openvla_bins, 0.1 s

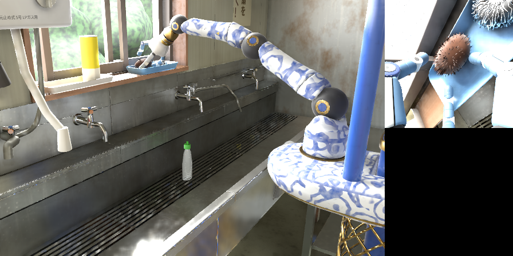R -208 -293 1567, -62 48 62, 53 84 -11, 74, tips 0 -45 147, 39 22 146, -40 22 146. Camera 716, 0 -95 -31

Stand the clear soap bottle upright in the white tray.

133 122 123 128 128 128 133 128 128 128 128 128 128 128 128 128
